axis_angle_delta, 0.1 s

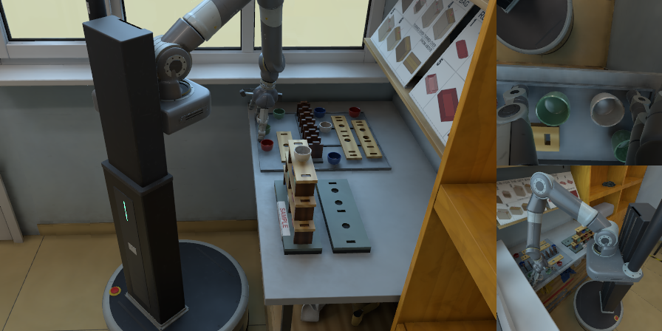R 499 20 29, -10 10 -99, 68 74 1, 152, tips 0 -94 175, 30 123 158, 0 91 178, -30 125 157. Base. Camera -737 -1118 1015, 59 57 -58, 70 -71 1

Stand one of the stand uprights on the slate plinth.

position: -2.3 2.1 -0.2; rotation: 0.29 0.49 -0.82 0.8; thumb: 0.0 0.2 0.0; index: 0.0 0.1 -0.1; middle: 0.0 0.0 0.0; ring: 0.0 0.0 0.0
base: 0.0 0.0 0.0
